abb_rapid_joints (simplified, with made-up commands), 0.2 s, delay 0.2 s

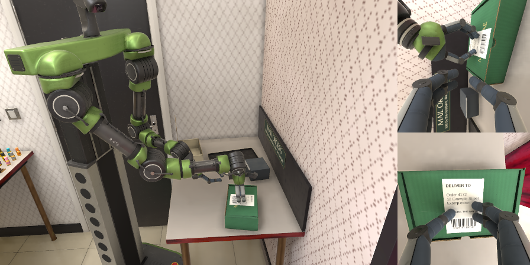R joints -30 32 57 34 -76 98, 590 123 953, 12 -4 -99, 26 -96 7, 30, tips 0 -24 146, 12 23 146, -12 23 146. L joints -23 -25 119 -18 -67 35, 471 169 1011, 94 15 -31, -30 -5 -95, 19, tips 0 19 145, 12 -18 146, -12 -18 147. Torso joints 776. Base. Camera 809 -844 1797, -35 82 -45, 93 36 -6
T_ROB_R: MoveAbsJ [-29.6,32.3,57.1,34.3,-76.3,97.8], v10, fine, tool0;
T_ROB_R: g_MoveTo 29.9;
T_ROB_R: Set_thumb [0.0,-24.2,145.6];
T_ROB_R: Set_index [11.5,22.8,146.4];
T_ROB_R: Set_middle [-11.5,22.8,146.4];
T_ROB_L: MoveAbsJ [-22.6,-25.3,119.0,-17.9,-66.6,35.1], v10, fine, tool0;
T_ROB_L: g_MoveTo 19.4;
T_ROB_L: Set_thumb [0.0,18.7,145.4];
T_ROB_L: Set_index [11.5,-17.9,146.5];
T_ROB_L: Set_middle [-11.5,-17.8,146.7];
Set_torso [776.2];
Set_base [0.0,0.0,0.0];

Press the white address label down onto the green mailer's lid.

T_ROB_R: MoveAbsJ [-30.5,27.5,67.9,33.1,-80.9,102.0], v300, fine, tool0;
T_ROB_R: g_MoveTo 30.5;
T_ROB_R: Set_thumb [0.0,-23.9,145.0];
T_ROB_R: Set_index [11.5,23.1,146.5];
T_ROB_R: Set_middle [-11.5,22.4,146.2];
T_ROB_L: MoveAbsJ [-22.8,-25.5,119.1,-17.9,-66.6,35.2], v10, fine, tool0;
T_ROB_L: g_MoveTo 19.7;
T_ROB_L: Set_thumb [0.0,18.4,145.5];
T_ROB_L: Set_index [11.5,-17.4,146.4];
T_ROB_L: Set_middle [-11.5,-18.7,146.5];
Set_base [0.1,0.1,0.0];
